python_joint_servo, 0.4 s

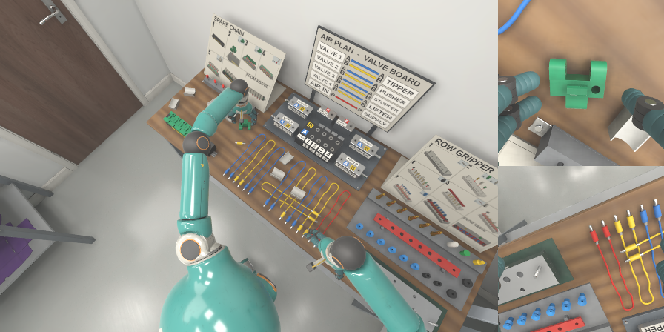R joints 126 39 -55 103 112 -108 8, 372 11 1087, 0 0 -100, 0 100 0, 126, tips 0 -75 146, 12 74 147, -12 74 147. L joints -54 126 44 47 -48 78 118, 448 665 911, -1 -1 -100, -83 56 0, 68, tips 0 44 145, 12 -42 147, -12 -42 146. Torso joints 406. Base. Camera 203 96 1905, 14 34 -93, 86 -51 -6
right.servo_j([2.204, 0.684, -0.969, 1.795, 1.959, -1.891, 0.144])
right.gripper.move(0.126)
right.move_thumb(0.000, -0.075, 0.146)
right.move_index(0.012, 0.074, 0.147)
right.move_middle(-0.012, 0.074, 0.147)
left.servo_j([-0.934, 2.201, 0.771, 0.817, -0.836, 1.354, 2.057])
left.gripper.move(0.068)
left.move_thumb(0.000, 0.044, 0.145)
left.move_index(0.012, -0.042, 0.147)
left.move_middle(-0.012, -0.042, 0.146)
torso.move(0.406)
base.move(0.000, 0.000, 0.000)

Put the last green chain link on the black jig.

right.servo_j([2.204, 0.684, -0.969, 1.794, 1.959, -1.891, 0.143])
left.servo_j([-0.976, 2.220, 0.769, 0.806, -0.805, 1.326, 2.047])
left.gripper.move(0.069)
left.move_thumb(0.000, 0.043, 0.145)
